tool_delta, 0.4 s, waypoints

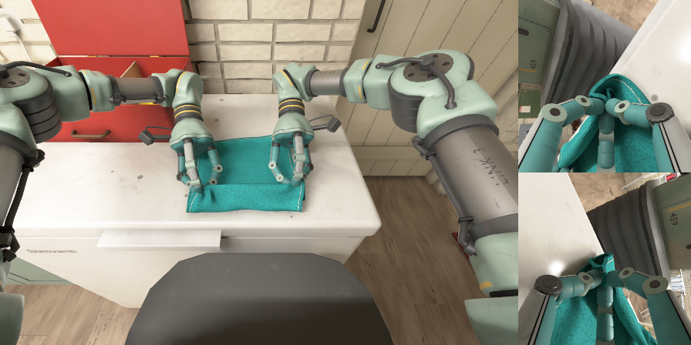R 74 364 296, 0 47 -89, -80 -53 -28, 5, tips 0 -12 144, 9 5 143, -8 5 143. L -120 363 278, 22 46 -86, -84 54 7, 3, tips 0 10 143, 8 -5 143, -9 -2 143. Base. Head 0 48. Camera 400, 0 75 66, 100 0 0

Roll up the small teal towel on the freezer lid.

R495496502500500500508t500519488i476486481m524486481 L493504501500500500510t500483489i476514481m524511482 B500500500
